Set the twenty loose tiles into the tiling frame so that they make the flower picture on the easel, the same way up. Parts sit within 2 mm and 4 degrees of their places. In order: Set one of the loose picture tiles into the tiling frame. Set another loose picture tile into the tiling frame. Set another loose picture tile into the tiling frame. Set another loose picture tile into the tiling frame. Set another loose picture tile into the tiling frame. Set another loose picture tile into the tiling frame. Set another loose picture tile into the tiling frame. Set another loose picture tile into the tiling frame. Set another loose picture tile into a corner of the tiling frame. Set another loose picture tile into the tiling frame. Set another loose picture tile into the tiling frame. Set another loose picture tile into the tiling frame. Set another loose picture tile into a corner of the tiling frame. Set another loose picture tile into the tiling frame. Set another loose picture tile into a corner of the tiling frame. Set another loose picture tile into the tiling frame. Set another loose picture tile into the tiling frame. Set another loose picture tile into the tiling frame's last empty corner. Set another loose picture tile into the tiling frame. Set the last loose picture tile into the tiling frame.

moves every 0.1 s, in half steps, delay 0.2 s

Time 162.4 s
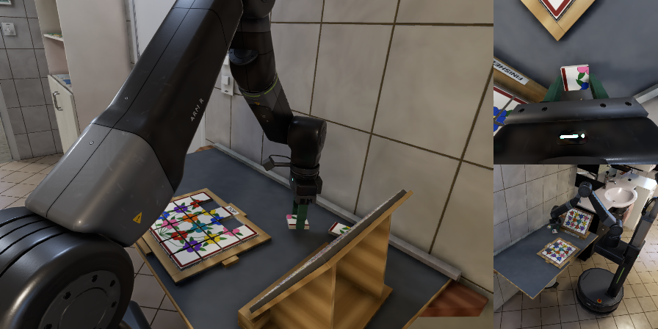C523 R534609420500600500491500600050e491481376

R450492506500426500500
R448496506500424500500
R448496506500424500500
R448498506499424502500
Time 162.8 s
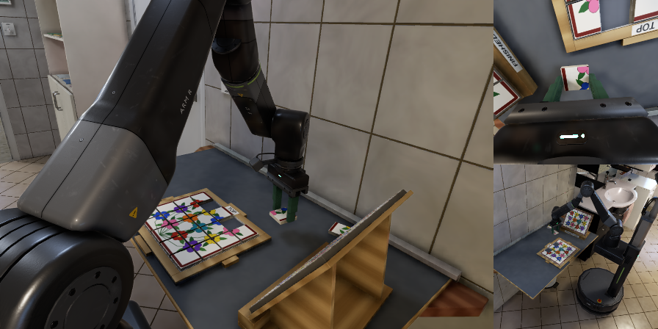C523 R523607422500600500440500580050e485478376

R448498506499424502500
R449498504502424501500
R449496504502422501500
R451498504500422500500
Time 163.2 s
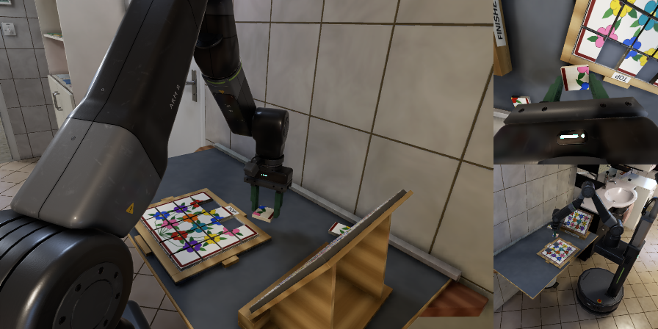C523 R512607424500600500406500533050e478476376

R450502506500424500500
R448510506500424500500
R451516504500428500500
R457522504500436500500
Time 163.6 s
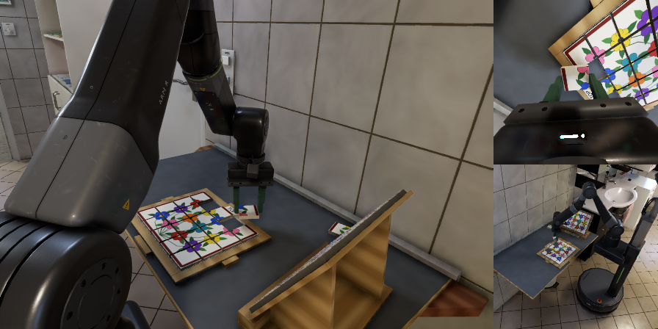C523 R500608426500600500403500474050e472476378

R470522502500452500500
R484516499502474501500
R492508498502488501500
hold
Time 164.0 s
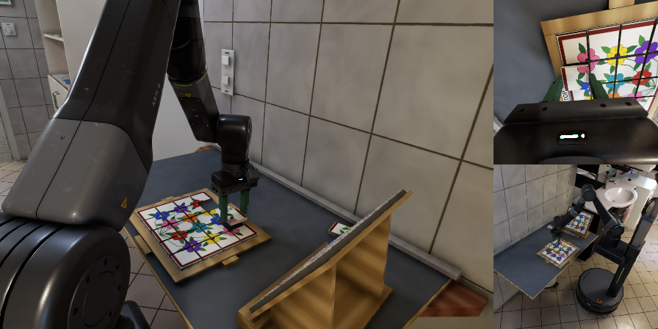C523 R493613427500600500419500441050e468478381

hold
hold
R501506498
R501514498
R499514498
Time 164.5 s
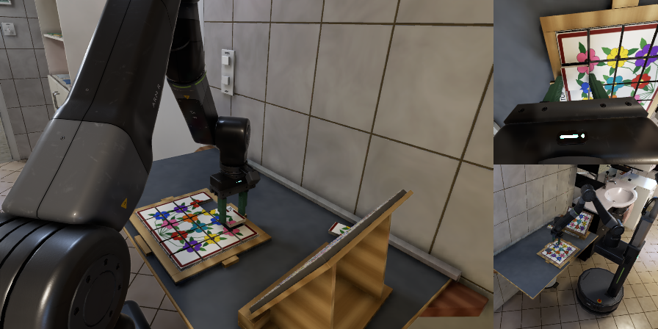C523 R493614427500600500420500439050e468479382

R499508498
hold
hold
R501498498
